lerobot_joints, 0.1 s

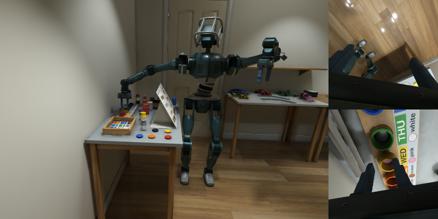R joints 118 119 -129 75 -92 64 -43, 189 -701 849, 20 0 -98, -3 100 -1, 36. L joints 110 41 -95 75 102 -102 -100, 534 270 1161, 0 1 -100, 71 -71 0, 110. Torso joints 444. Base. Camera 1679 -251 1299, -95 -7 -29, -7 100 2
{"right_j1.pos": 118.1, "right_j2.pos": 119.0, "right_j3.pos": -129.4, "right_j4.pos": 74.7, "right_j5.pos": -91.6, "right_j6.pos": 63.8, "right_j7.pos": -42.7, "right_grip.pos": 33, "left_j1.pos": 110.1, "left_j2.pos": 41.4, "left_j3.pos": -94.9, "left_j4.pos": 75.5, "left_j5.pos": 102.2, "left_j6.pos": -102.0, "left_j7.pos": -100.5, "left_grip.pos": 100, "t1.pos": 444.4, "forward.pos": 0.0, "left.pos": 0.0, "turn_left.pos": 0.0}

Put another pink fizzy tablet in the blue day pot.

{"right_j1.pos": 116.2, "right_j2.pos": 119.8, "right_j3.pos": -126.5, "right_j4.pos": 71.0, "right_j5.pos": -93.1, "right_j6.pos": 66.2, "right_j7.pos": -46.4, "right_grip.pos": 34, "left_j1.pos": 110.1, "left_j2.pos": 41.3, "left_j3.pos": -94.9, "left_j4.pos": 75.5, "left_j5.pos": 102.2, "left_j6.pos": -102.1, "left_j7.pos": -100.4, "left_grip.pos": 100, "t1.pos": 444.3, "forward.pos": 0.2, "left.pos": 0.0, "turn_left.pos": 0.0}
